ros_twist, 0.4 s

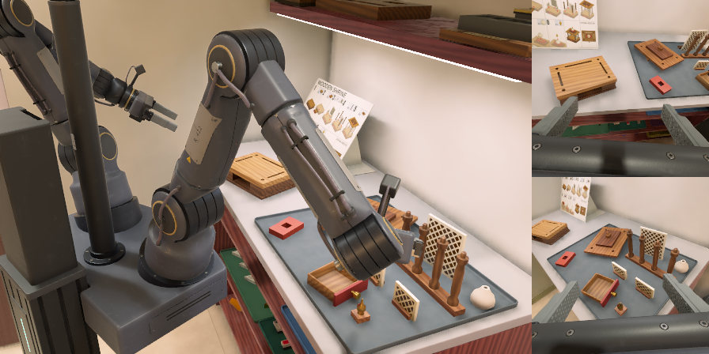R 230 -523 270, 81 37 -45, 39 -92 -4, 110. L 331 226 281, 68 -52 -52, -59 -81 4, 110. Base. Camera -409 -861 707, 65 63 -42, 70 -72 1

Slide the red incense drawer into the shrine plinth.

right_twist: {linear: {x: 0.001, y: 0.000, z: 0.000}, angular: {x: 0.00, y: 0.00, z: 0.00}}
right_gripper: {position: 0.110}
left_twist: {linear: {x: 0.001, y: 0.000, z: -0.001}, angular: {x: 0.00, y: 0.00, z: 0.00}}
left_gripper: {position: 0.110}
cmd_vel: {linear: {x: 0.178, y: 0.229}, angular: {z: 0.026}}
